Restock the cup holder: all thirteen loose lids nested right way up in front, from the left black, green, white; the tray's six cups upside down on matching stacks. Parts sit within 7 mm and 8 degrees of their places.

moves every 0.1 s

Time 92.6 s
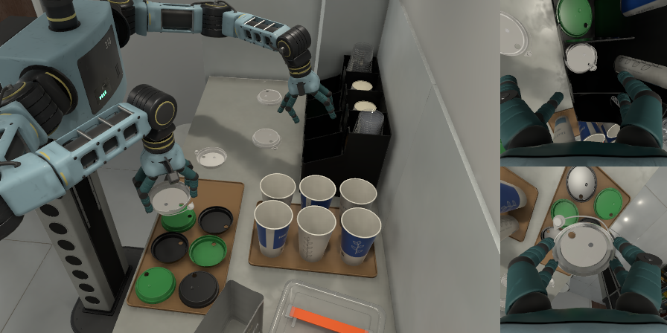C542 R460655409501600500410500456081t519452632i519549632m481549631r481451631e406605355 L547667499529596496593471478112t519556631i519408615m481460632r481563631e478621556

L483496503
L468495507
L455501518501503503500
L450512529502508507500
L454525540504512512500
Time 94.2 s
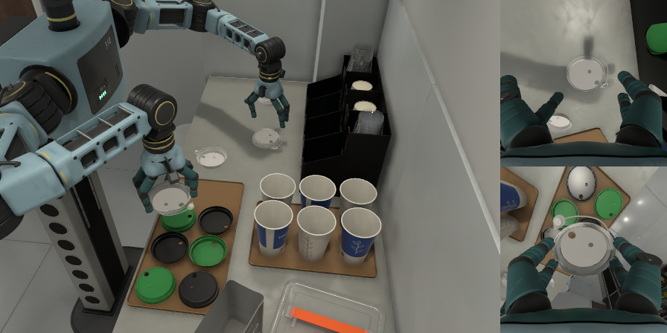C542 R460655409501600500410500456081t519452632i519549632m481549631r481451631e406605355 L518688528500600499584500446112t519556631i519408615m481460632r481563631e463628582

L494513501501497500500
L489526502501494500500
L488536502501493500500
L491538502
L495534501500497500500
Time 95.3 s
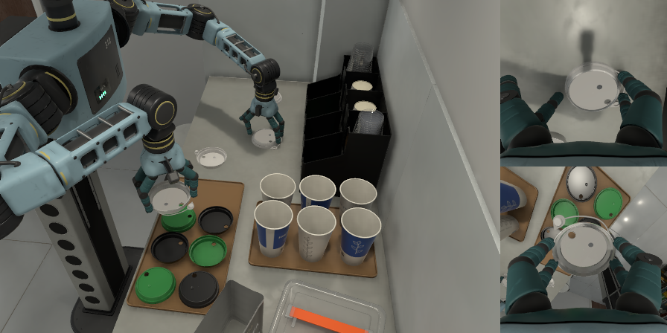C542 R460655409501600500410500456081t519452632i519549632m481549631r481451631e406605355 L515705529500600500588501452112t519556631i519408615m481460632r481563631e462634581

Lt500497500m500507500r500497500
Lm500513500
hold
Lm500509499
Lm500512498r500497501
Lt499500500m500516497r500494501
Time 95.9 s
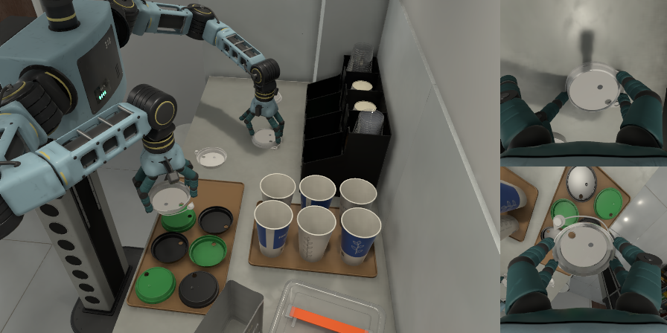C542 R460655409501600500410500456081t519452632i519549632m481549631r481451631e406605355 L515705529500600500588501452112t519553631i519408615m481469632r481563630e462634581

Lt499499500r500492502
Lr500488502
Lt499496501r500485504
Lt500495501r500482504
hold
hold
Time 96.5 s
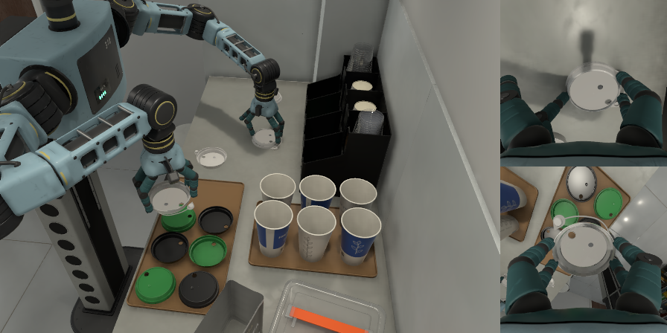C542 R460655409501600500410500456081t519452632i519549632m481549631r481451631e406605355 L515705529500600500588501452112t518553631i519408615m481470632r481562631e462634581

hold
L499498501
L499497501
L499496500499501499500
L499492500
L499485500
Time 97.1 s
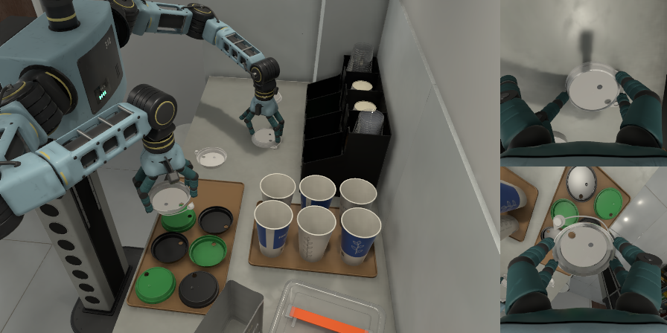C542 R460655409501600500410500456081t519452632i519549632m481549631r481451631e406605355 L515704529500600500588500452112t518552631i519408615m481469632r481561631e461633582

L501472498500499499500
L504460494500498498500e505484501
L511452484499495494500
L518450475499492491500
L524450468498490489500
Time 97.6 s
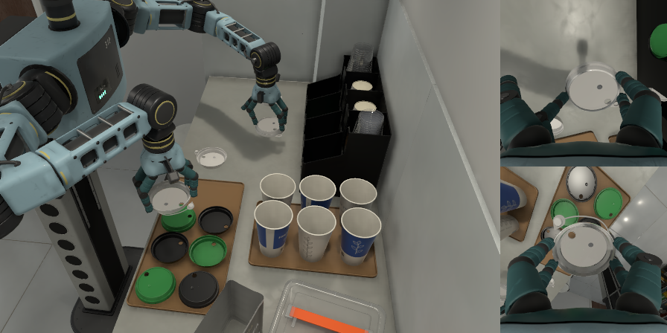C542 R460655409501600499410500456081t519452632i519549632m481549631r481451631e406605355 L518689525506600499590494456112t518552631i519408615m481469632r481561631e464628582

L526451465497489487500
L527452464496489487500
L526453464496489487500
L524458468496491488500
L520464473496492489500
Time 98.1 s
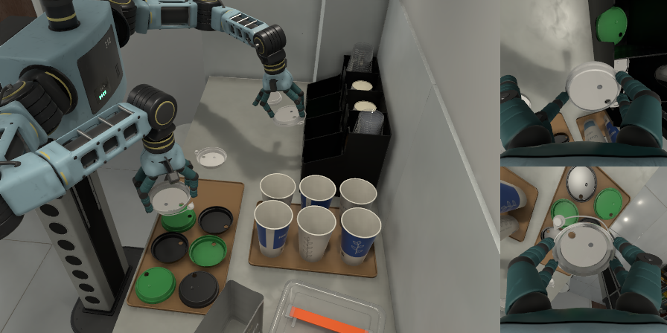C542 R460655409501600499410500456081t519452632i519549632m481549631r481451631e406605355 L529672512521598497593479469112t518552631i519408615m481469632r481561631e471623573

L513476482
hold
hold
hold
L499499501
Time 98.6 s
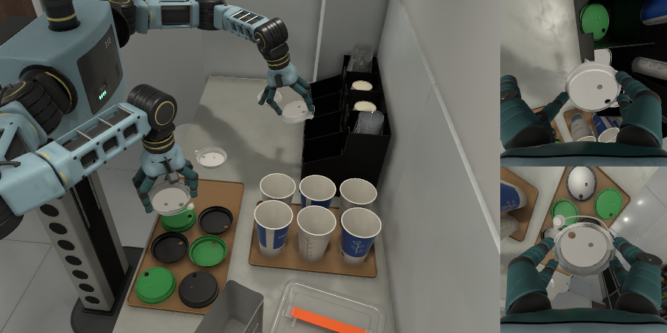C542 R460655409501600500410500456081t519452632i519549632m481549631r481451631e406605355 L533664506529596496592471475112t518552631i519408615m481469632r481561631e473622570

hold
hold
L514502499500499500500
L530506498
L543511497499498500500
L548516496499498499500
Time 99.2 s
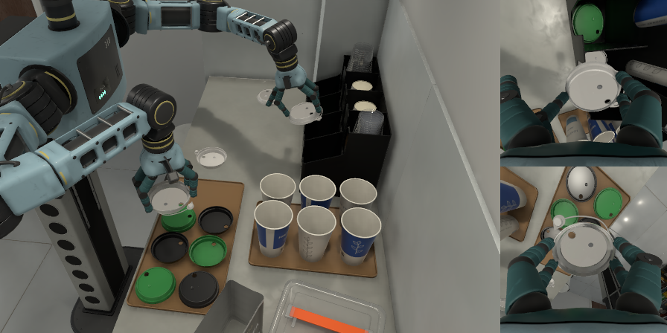C542 R460655409501600499410500456081t519452632i519549632m481549631r481451631e406605355 L541666505528596496593472476112t518552631i519408615m481469632r481561631e475622565

L539527497499498499500
L526539498
L513548499500499499500
L506552500500499501500
L504549501501500507500
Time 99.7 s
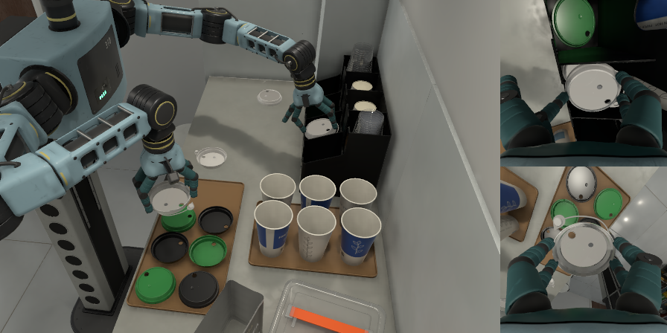C542 R460655409501600500410500456081t519452632i519549632m481549631r481451631e406605355 L552681504527596496594472478112t518552631i519408615m481469632r481561631e477627555

L504545501502500513500
L502537500502500514500
L500529499502500510500
L499518500501500505500
L498509501
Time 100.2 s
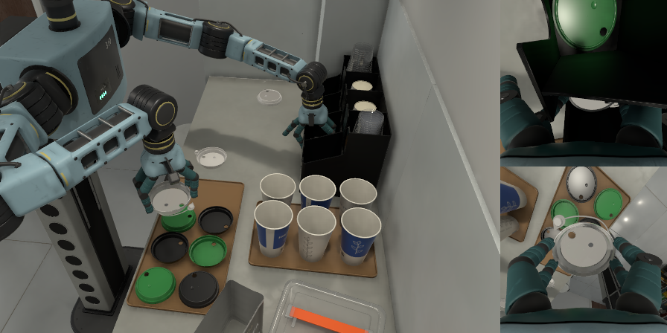C542 R460655409501600500410500456081t519452632i519549632m481549631r481451631e406605355 L553696504512599498597487477112t518552631i519408615m481469632r481561631e478629539

hold
hold
hold
hold
Lt500505500m500487500r500503500
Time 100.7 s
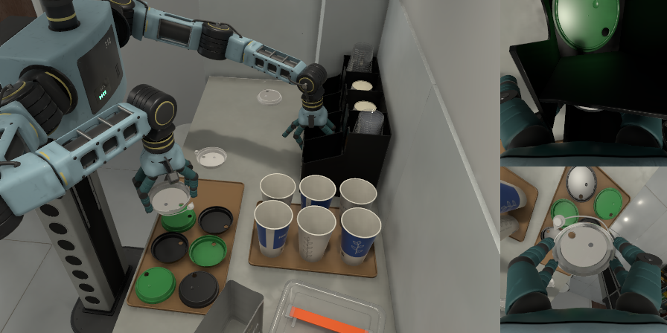C542 R460655409501600500410500456081t519452632i519549632m481549631r481451631e406605355 L553697504512599498597488477112t518552631i519408615m481469632r481561631e478630539

Lt500508500m500483500
Lm500482499
Lt500501500m500492499
Lt500497500m500502499
Lm500506500r500499500
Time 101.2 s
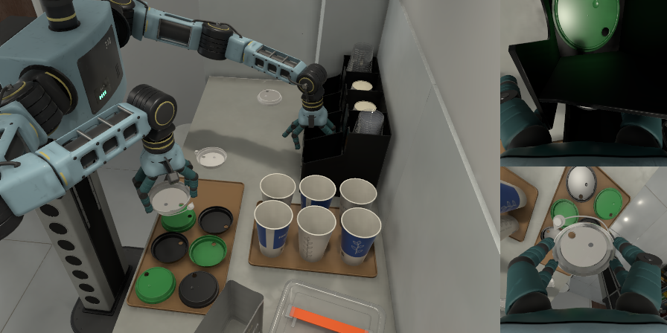C542 R460655409501600500410500456081t519452632i519549632m481549631r481451631e406605355 L553697504512599498597488477112t518558631i519408615m481454631r481564631e478630539

Lm500506500
hold
hold
L489497499
L481496498
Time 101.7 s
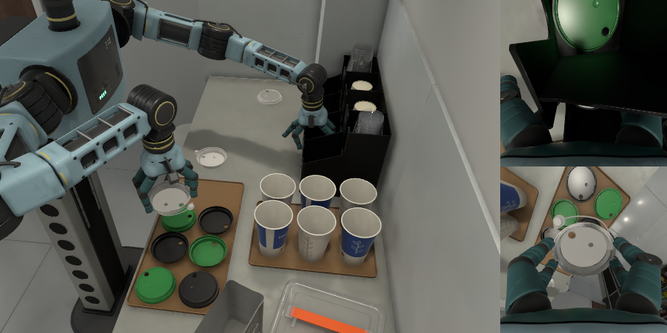C542 R460655409501600500410500456081t519452632i519549632m481549631r481451631e406605355 L552697504512599499597488478112t518556631i519408615m481459631r481563631e478630540

L481500499
L486505500
L494506501
L499504500
L501502500
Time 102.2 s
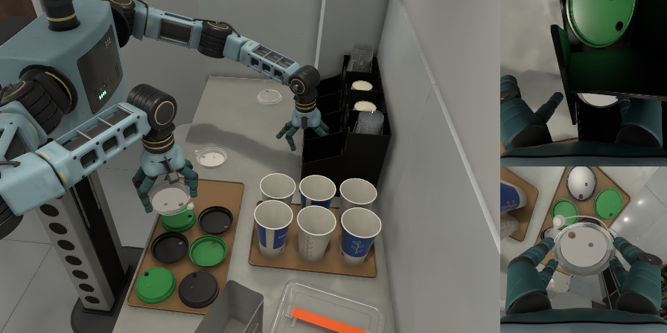C542 R460655409501600500410500456081t519452632i519549632m481549631r481451631e406605355 L548698503513599499597487478112t518556631i519408615m481459631r481563631e477632545

L501501500
hold
L499500501t500499500r500500501
L498500501t500498499
L496500501
